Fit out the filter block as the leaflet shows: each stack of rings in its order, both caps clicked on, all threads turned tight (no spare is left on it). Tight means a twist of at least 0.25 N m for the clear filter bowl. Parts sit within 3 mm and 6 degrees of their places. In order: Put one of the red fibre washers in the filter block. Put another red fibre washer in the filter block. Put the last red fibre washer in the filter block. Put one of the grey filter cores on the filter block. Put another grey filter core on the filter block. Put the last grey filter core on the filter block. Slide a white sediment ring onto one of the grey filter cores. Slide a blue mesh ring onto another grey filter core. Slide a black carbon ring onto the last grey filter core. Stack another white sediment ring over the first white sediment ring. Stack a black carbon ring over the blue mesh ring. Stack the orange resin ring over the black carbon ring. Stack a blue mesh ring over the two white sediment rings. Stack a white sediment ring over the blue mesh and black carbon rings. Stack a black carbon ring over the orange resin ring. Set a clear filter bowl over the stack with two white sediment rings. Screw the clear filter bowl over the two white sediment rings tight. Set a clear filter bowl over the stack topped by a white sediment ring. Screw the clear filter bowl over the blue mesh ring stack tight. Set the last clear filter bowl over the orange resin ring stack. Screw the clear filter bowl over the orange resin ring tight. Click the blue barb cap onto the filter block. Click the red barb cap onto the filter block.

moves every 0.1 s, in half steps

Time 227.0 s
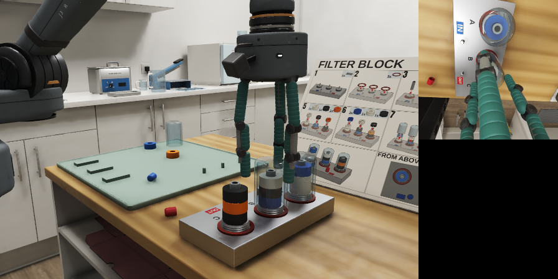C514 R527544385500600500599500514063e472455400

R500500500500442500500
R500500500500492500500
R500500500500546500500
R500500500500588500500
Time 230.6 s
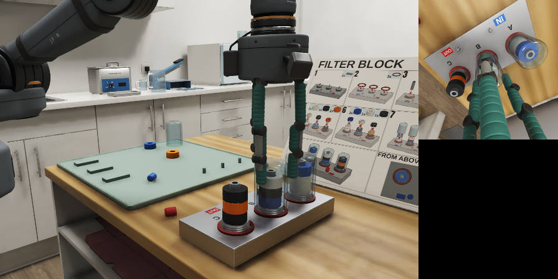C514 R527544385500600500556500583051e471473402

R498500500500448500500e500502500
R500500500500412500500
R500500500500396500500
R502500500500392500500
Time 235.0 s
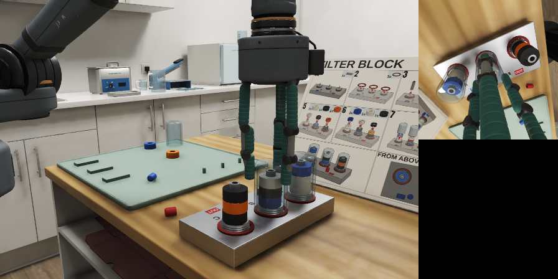C514 R527545385500600500444500417050e471462401

R498500500500606498500e496516504
R498500500500606498500
R498500500500606498500
R498500500500608498500
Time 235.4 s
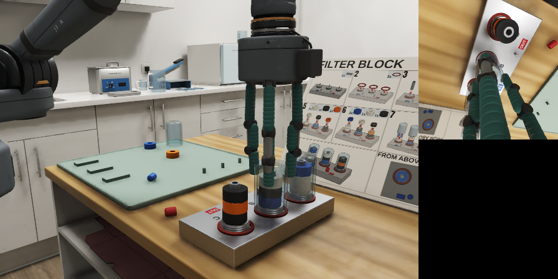C514 R527545385500600500401500484050e471465402

R498500500500608500500
R498500500500608500500
R498500500500606500500e500520502
R498500500502606500500
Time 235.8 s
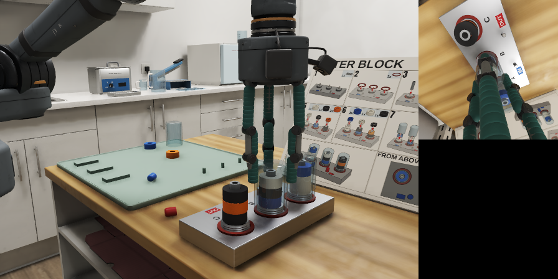C514 R527545385500600500427500568050e471469402

R498500500502608498500
R498500500502608498500
R498500500502606498500
R498500500502606498500
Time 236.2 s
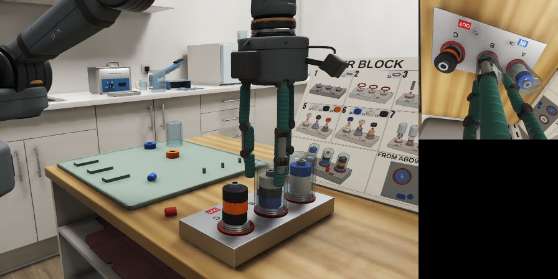C514 R527545385499600500490500599050e471471402

R498500500502608498500
R498500500502600498500e498522500
R498500500500562500500
hold
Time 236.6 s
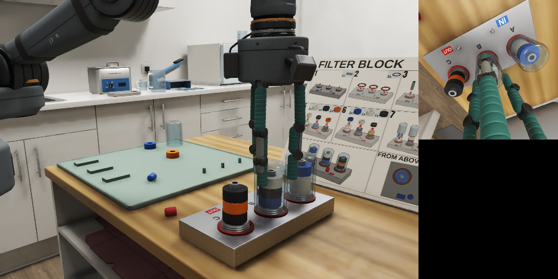C514 R527545385500600500554500584050e471475402

hold
R498500500500500500500
hold
R498500500500498500512
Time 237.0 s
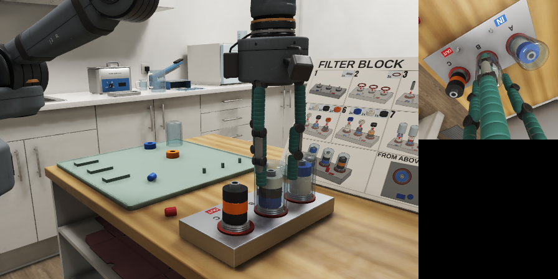C514 R527545385500600500555500583050e471475402

R498500500500496500500
R498500500500486500500
R500500500500448500500
R500500500500410500500
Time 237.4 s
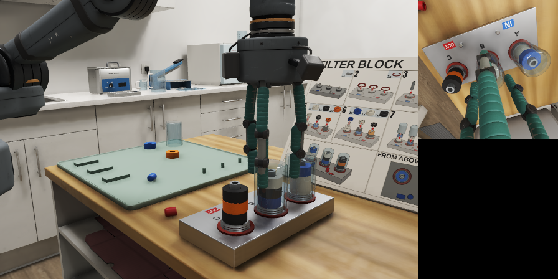C514 R527545385500600500531500595063e471474402

R502500500500394500500
R502498500500392500500
R500500500500392500500
R500500500500392498500
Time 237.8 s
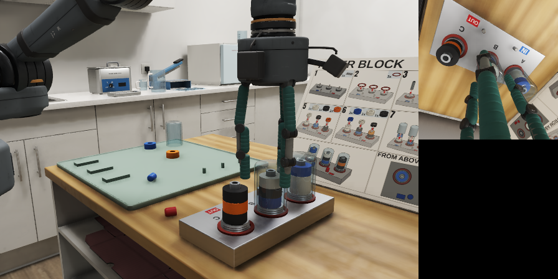C514 R527545384499600500451499587063e471470402

R500500500500392498500e500490498
R500498500498392500500
R500500500498392500500
R500498500500392500500
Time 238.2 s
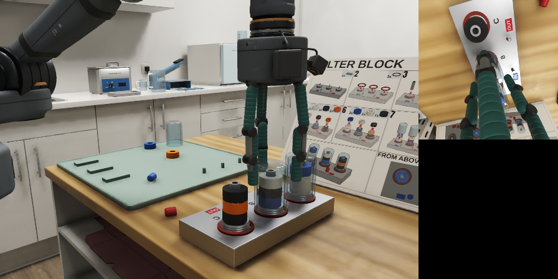C514 R527545385500600500403500523063e471467402

R500500498500392500500
R502500500500392500500
R500500502500392500500
R500500500498392500500e498494502
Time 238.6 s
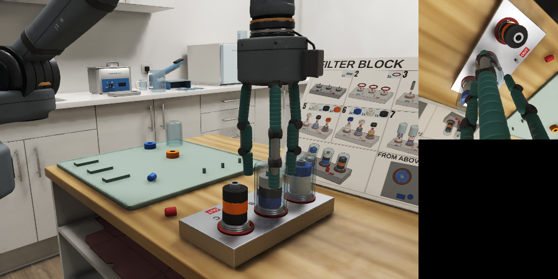C514 R527545385500600500417500444063e471463402

R500500500498392500500
R500500500500392500500
R500500498500392502500
R500500500500392502500
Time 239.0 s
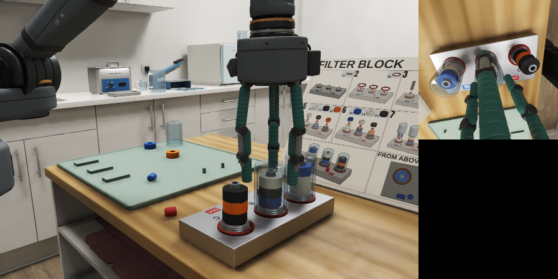C514 R527545384500600500485500401063e471461401

R500500500500392500500
R500500500498392500500
R500498500498392500500e502496500
R500500500500394500500
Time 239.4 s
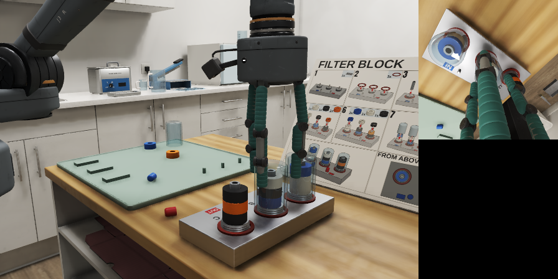C514 R527545385500600500562500422063e471459401

R500500500500392500500
R500500500500392500500
R500500500498392502500
R500500500498400500483
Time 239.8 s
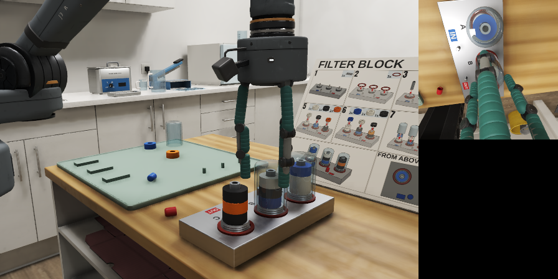C514 R527545385500600500600500492063e472457400

R500500500500440500500
R500500500500490500500
R500500500500544500500
R500500500500582500500
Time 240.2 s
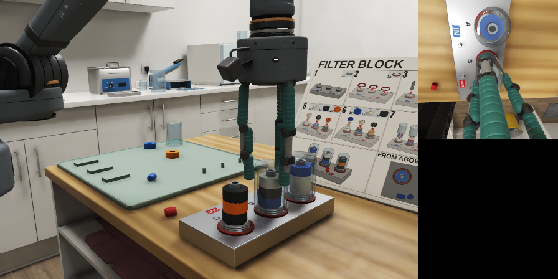C514 R527545385500600500599500486051e472456400

R500500500502598500500e498518504
R500500498502600500494
R500500498500600500500
R500500498500600500500
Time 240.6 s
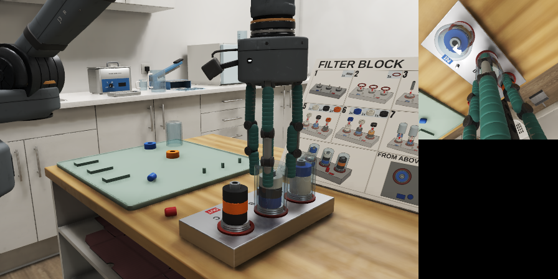C514 R527545385500600500562500422050e472459401

R500500498502600500500
R500500498502600498500
R498500498500600498500
R498500498500600498500
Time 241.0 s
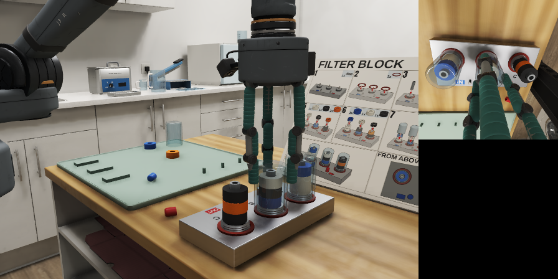C514 R527545385500600500491500400050e472461401

R498500498500600498500
R498500498500600498500e494516504
R498500498500600498500
R498500498500600498500
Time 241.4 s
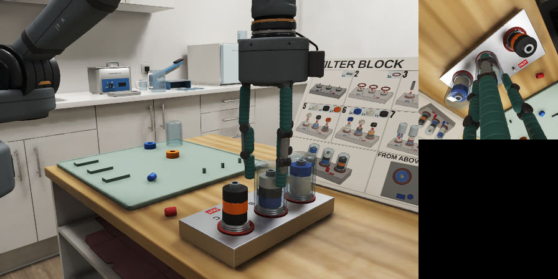C514 R527545385499600500425499434050e471463402

R498500498500600498500
R498500498500600498500
R498500498500600498500
R498500500500600498500
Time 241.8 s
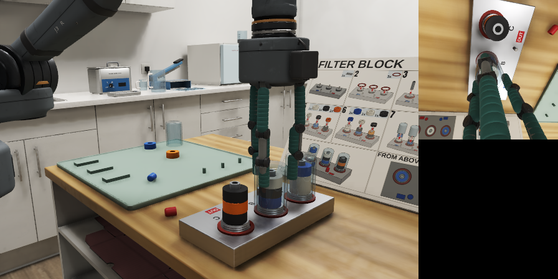C514 R527545385499600500400499504050e471465402

R498500500500592498500
R498500500500582498500e498512502
R498500500500580498500
R498500500500580498500
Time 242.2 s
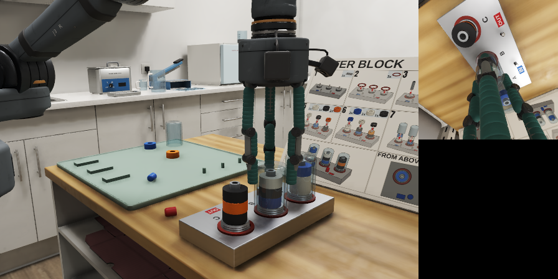C514 R527545385500600500421500562051e471468402

R498500500502580498500
R498500498502582500500
R498500500500584500500e502520502
R498502500500580502500
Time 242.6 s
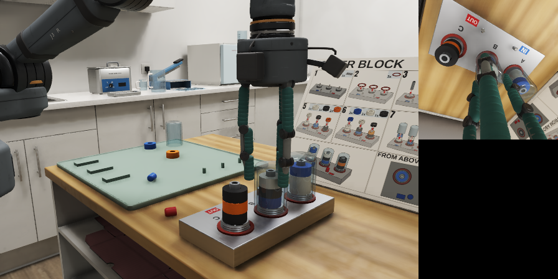C514 R527545385500600500468500595051e471470402

R498500500500554500500
hold
hold
hold
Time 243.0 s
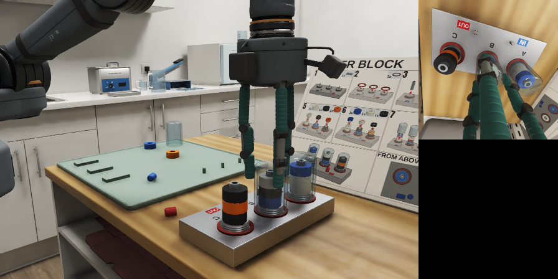C514 R527545385500600500482500598051e471471402

R498502500500504500512
hold
hold
hold
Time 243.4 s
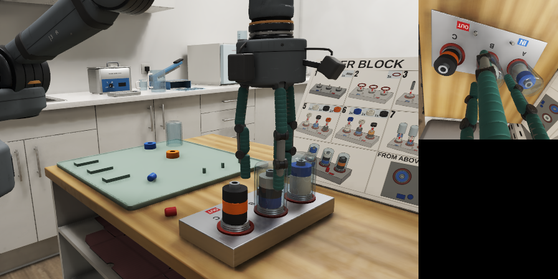C514 R527546385500600500484500599063e470472402

hold
hold
R500468502
R499440508500496500500
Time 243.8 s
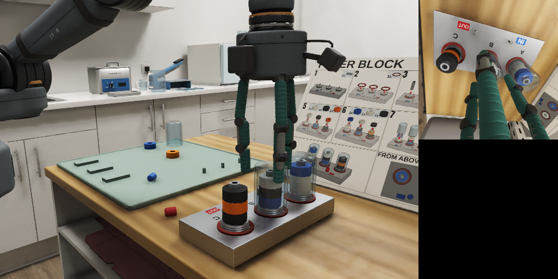C514 R527541385500600500484500599063e470470403

R485444539500484500500
R470464575500472502504
R462480600500466502500
R459492604500466500500
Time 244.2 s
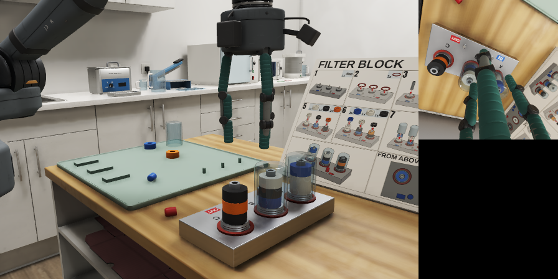C514 R520534402500600500463500593067e464463411

R459498602500468500500
R461498604500468502500
R461500604500468502500
R461500604500466502500
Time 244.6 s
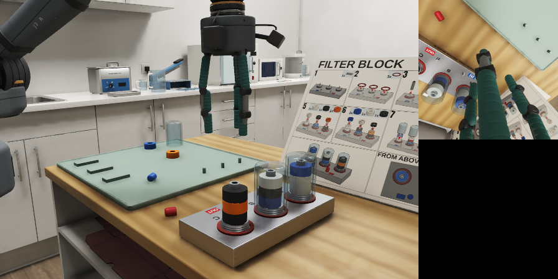C514 R512534424500600500442500581067e454460423

R459498604500468502500
R459498604500468500500
R461500604500468500500e466502549
R461498604500466500500e470506549
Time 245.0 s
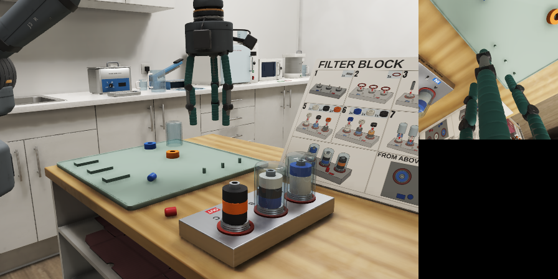C514 R503533447500600499423500564067e446458434

R461500602500466500500
R461500602502468502500
R461498604502468502500
R461498604500468500500
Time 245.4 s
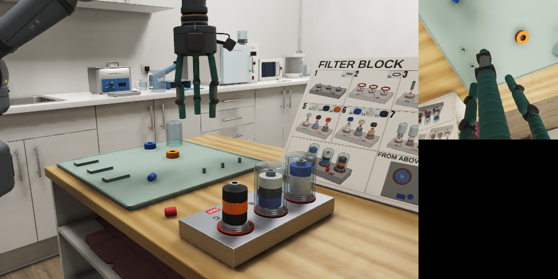C514 R493533472500600499408500540067e440459448

R459500604500468500500
R459500604502468500500
R461500604502468500500
R461498602502468500500
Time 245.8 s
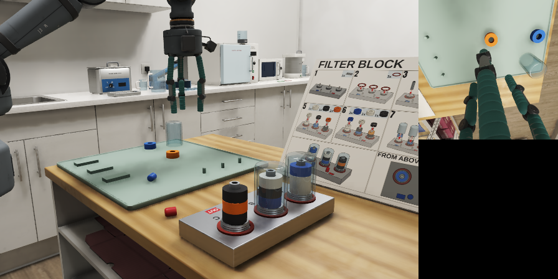C514 R485533492500600499402500520067e438461456

R461500602502466500500
R461500602502466500500
R461504602502468500500
R466510595502470500500
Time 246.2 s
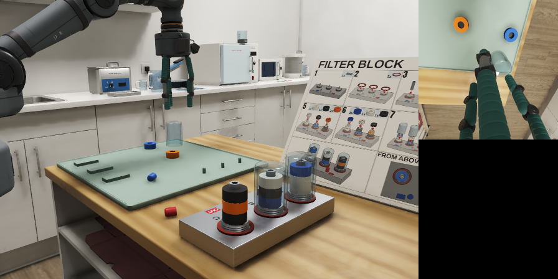C514 R476533514500600499400500494067e438466469

R476526568502476502500
R487538539502484502500e500536524
R495526516504492500500
R499508506
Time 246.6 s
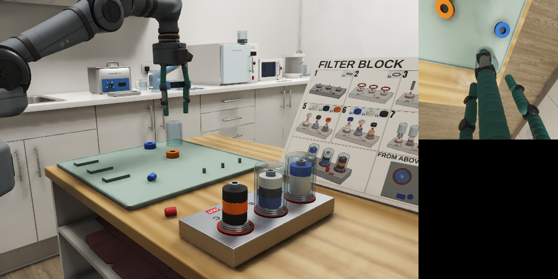C514 R473539522500600499401500484067e438473476

hold
hold
hold
hold
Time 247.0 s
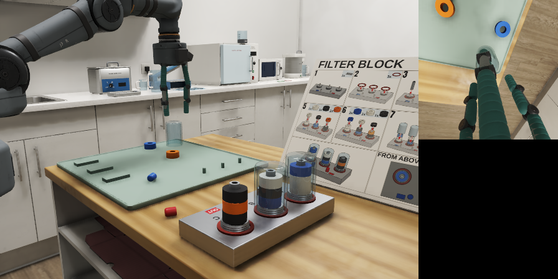C514 R474539522500600500401500484067e438473475

R500520500
R502540498
R500544500
R500536500
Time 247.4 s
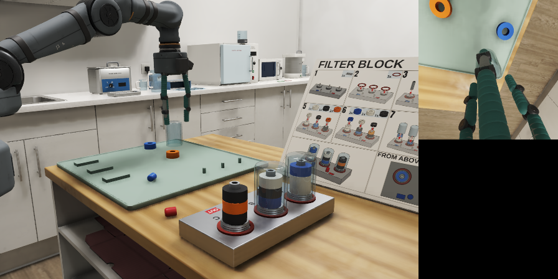C514 R473547522500600500401500484067e437475476

R500532500
R502530500
R500518500
R500506500
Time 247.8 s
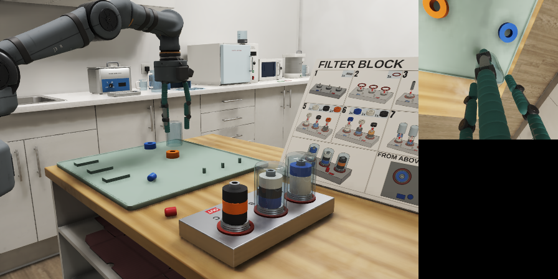C514 R474552521500600500401500484067e436478476

hold
R500500500500500500478
hold
hold
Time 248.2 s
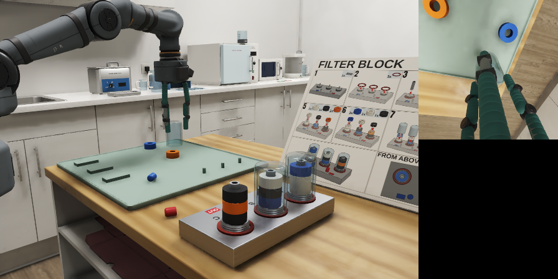C514 R474552521500600500401500484056e436478476

hold
hold
hold
R500500500500500500493
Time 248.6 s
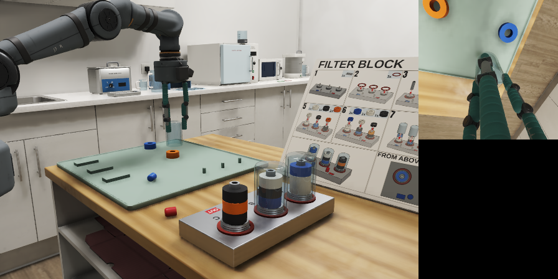C514 R474552521500600500401500484050e436478476

R500500500500500500504
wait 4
R503472492500494500500
R506448477500488500500
R513448445500482500500
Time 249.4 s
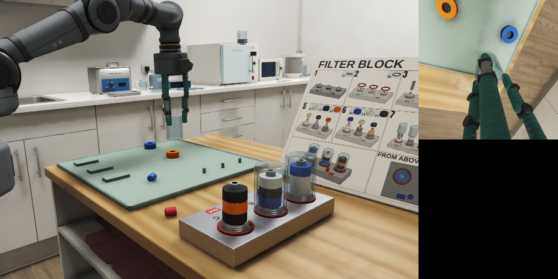C514 R475545518500600500403500478050e436474474

R521464414498474500500
R526476399498470500500
R527482395498470500500
R527484393498470500500
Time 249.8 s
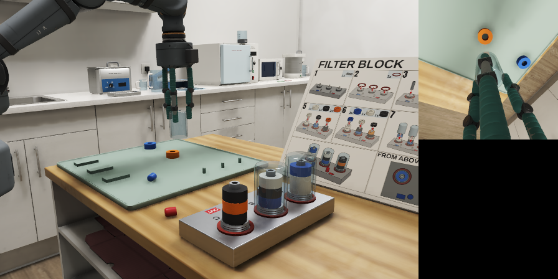C514 R480540496500600501410501457050e434462461

R527484393496470500500
R527484393496470500500e499474446
R527484395498470500500
R525484395498470500500
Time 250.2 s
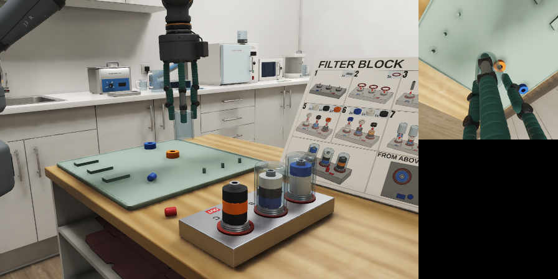C514 R486536473501600501422501437050e433455448

R527484393496470500500
R529484393496470502500
R527484395498470502500
R527484395498470500500
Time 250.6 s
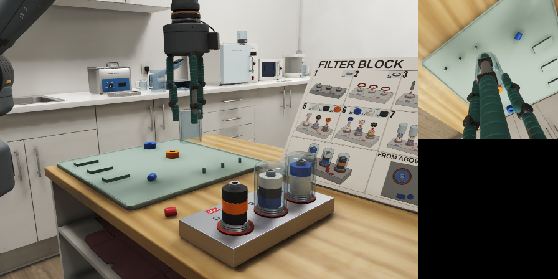C514 R492533450500600500439500421050e435450437

R527484395498470500500
R527484395498470500500
R527484393498470500500
R527484393498470500500
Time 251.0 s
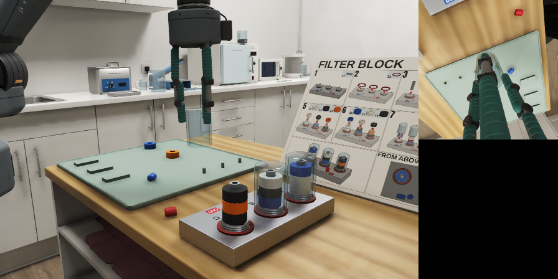C514 R498529427501600500459500409050e438447427

R525484395500470502500
R527484395500470500500e530502453
R527484395498470500500e532506455
R525484395498470500500e536506453
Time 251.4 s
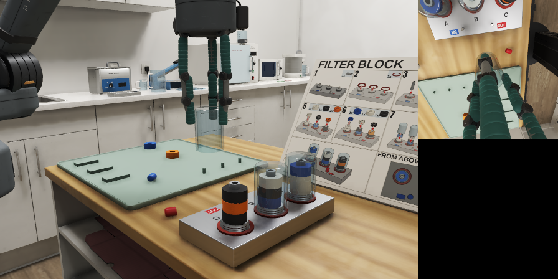C514 R503526404500600500480500402050e445447417

R527484395498470500500
R527486395498468500500
R527486397500470500500
R526494403500472500500
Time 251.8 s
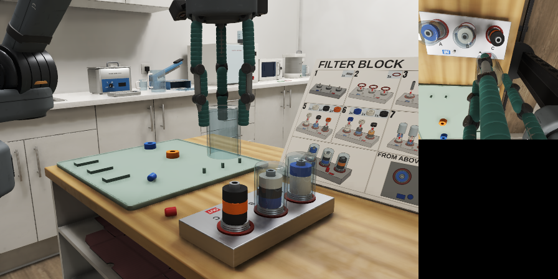C514 R509523382500600500503500400050e454448405

R523504412498474500500
R513522443498482498500
R506532475500490498500
R500522496
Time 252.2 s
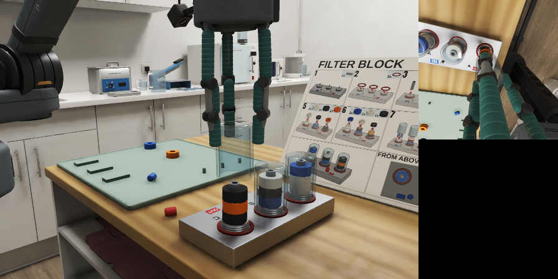C514 R512527371500600501515501401050e459450397

R500508500498498500500
hold
hold
R500510502
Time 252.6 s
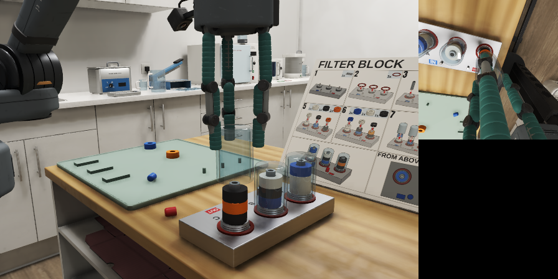C514 R512528371500600500516500401050e459450397

R500524504
R500538502
R498546500
R498548500
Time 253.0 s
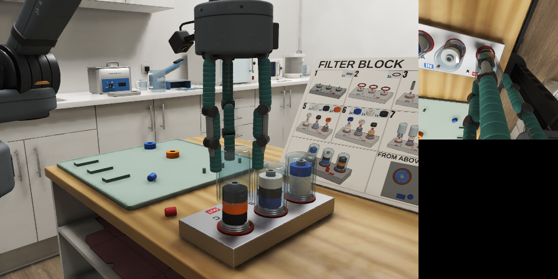C514 R512537371499600500516500401050e460453397

R500544500500500498500e498522502
R500532502e498518502
R500516500
R500510500
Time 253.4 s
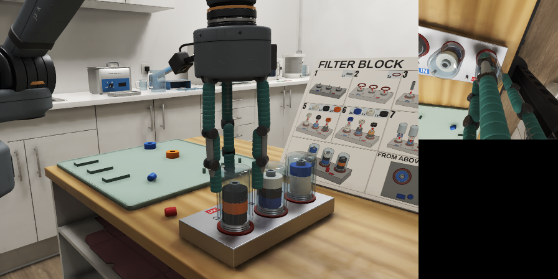C514 R512543371500600500516500401050e460456397

R500510500
R500506500
hold
hold
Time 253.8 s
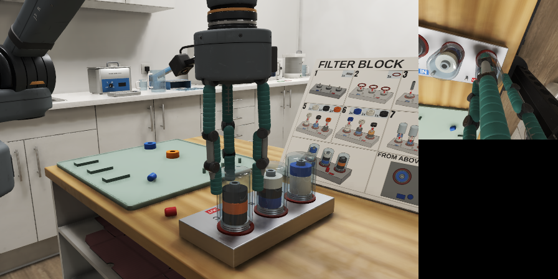C514 R512543371500600500516500401050e461456397

R500504500500524500500
R500504500502564500500
R500504500502592500500
R500504500502602500500
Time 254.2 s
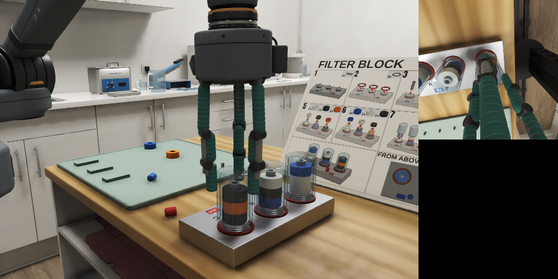C514 R512543371500600499466499406050e461457397

R500504500502604498500
R500504500502604498500
R500504500502604498500
R500502500502604498500
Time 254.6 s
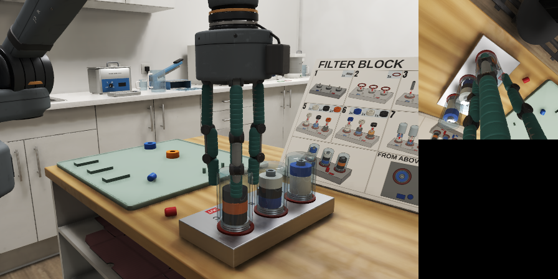C514 R512544371499600499410499457050e461458397

R500502500502604498500
R500504500502602498500
R500504500502602498500
R500502500500604498500
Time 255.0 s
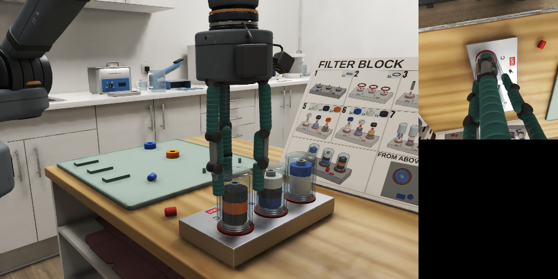C514 R512544371499600500405499533050e461459397

R500502500500604498500
R500502500500602498500
R500504500500602498500
R500504500500602498500
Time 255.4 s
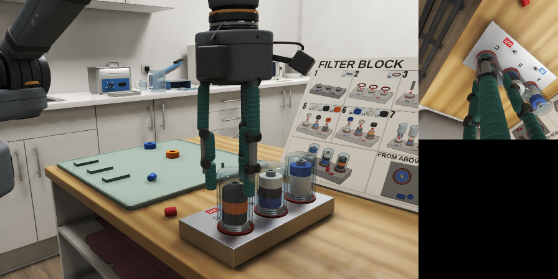C514 R512544371499600500456500590050e460460397

R500502500500602498500
R498502500500604498500
R498502500500604498500
R498502500502602498500
